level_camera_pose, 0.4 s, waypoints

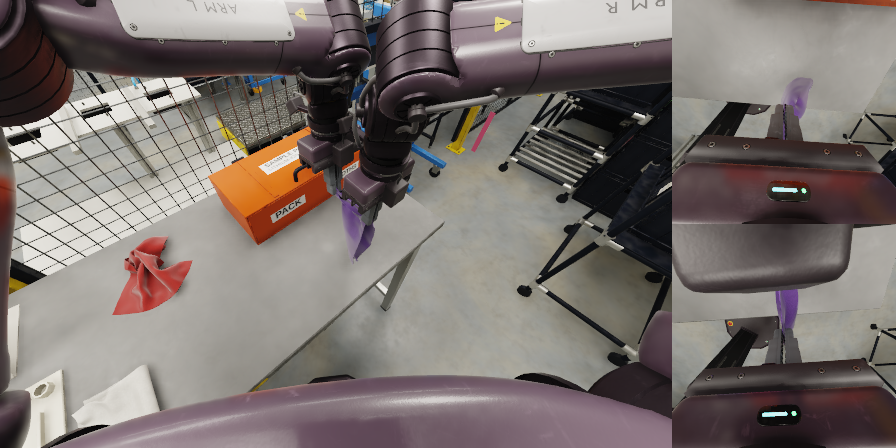R 63 364 294, -3 100 4, 75 0 66, 4. L -4 366 373, 6 100 -7, 76 0 65, 3. Base. Head -6 53. Camera 622, 0 80 60, 100 0 0
R516591323497600504575500566004 L499591343506600493576500565003 B500500500 E500500

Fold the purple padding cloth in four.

R514592322497600504575500566000 L497592342505600493576501565000
